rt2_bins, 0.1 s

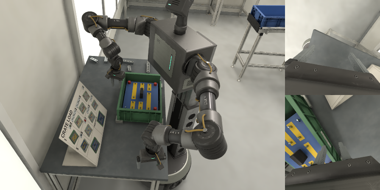R 339 -216 149, 0 0 -100, 72 -70 0, 41. L 390 389 113, 0 0 -100, 96 -30 0, 110. Base. Camera 702 826 1096, -35 -64 -68, -90 44 5

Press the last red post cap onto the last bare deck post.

0 128 128 128 128 128 128 161 128 128 128 128 128 128 0 128 128 128
